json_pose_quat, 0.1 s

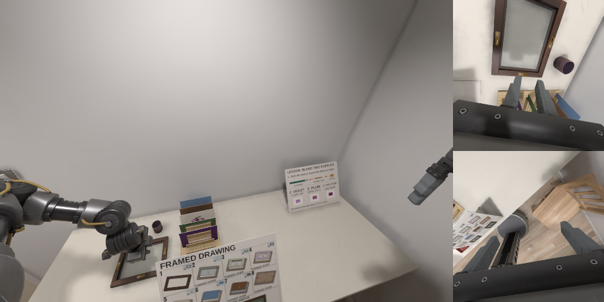R 453 -379 564, 0 0 -100, 0 -100 0, 110. L 369 425 142, 30 14 -95, 84 44 33, 26. Base. Head 14 32. Camera 138 23 821, 82 21 -53, 25 -97 0
{"right": {"position": [0.453, -0.379, 0.564], "rotation": [0.000, 1.000, 0.000, 0.000], "gripper": 0.110}, "left": {"position": [0.369, 0.425, 0.142], "rotation": [0.092, 0.513, 0.842, 0.137], "gripper": 0.026}, "base": [0.000, 0.000, 0.000], "head": [0.249, 0.560]}

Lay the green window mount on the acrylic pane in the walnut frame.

{"right": {"position": [0.452, -0.379, 0.564]}, "left": {"position": [0.411, 0.391, 0.165], "rotation": [0.065, 0.513, 0.850, 0.097]}}
